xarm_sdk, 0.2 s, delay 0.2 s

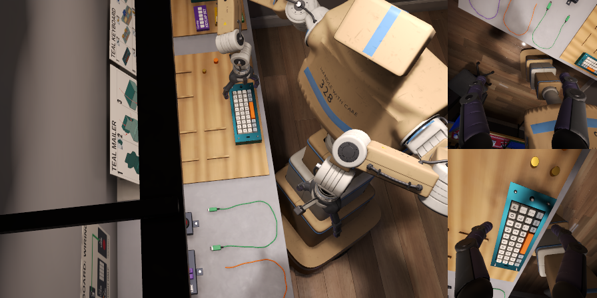R 173 -394 89, -1 -1 -100, -98 20 0, 105, tips 0 -61 146, 0 60 147. L 352 207 472, 0 0 -100, 0 -100 0, 126, tips 0 75 146, 0 -74 147. Base. Camera 721 395 1633, -21 -37 -91, -83 56 -3
right.set_servo_cartesian([173.0, -394.2, 88.5, 179.8, -0.4, -101.5])
right.set_gripper_position(706)
right.move_thumb(0.0, -61.5, 146.5)
right.move_index(0.0, 59.9, 146.8)
left.set_servo_cartesian([352.4, 206.9, 472.5, 180.0, 0.1, 0.0])
left.set_gripper_position(850)
left.move_thumb(0.0, 74.6, 146.0)
left.move_index(0.0, -74.0, 146.6)
base.move(0.0, 0.0, 0.0)

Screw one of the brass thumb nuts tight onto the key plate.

right.set_servo_cartesian([137.5, -478.8, 81.7, 179.6, 0.1, -77.9])
right.set_gripper_position(531)
right.move_thumb(0.0, -50.9, 146.1)
right.move_index(0.0, 41.4, 143.3)
left.set_servo_cartesian([352.4, 206.9, 472.4, 180.0, 0.1, 0.0])
base.move(0.2, 0.2, 0.0)
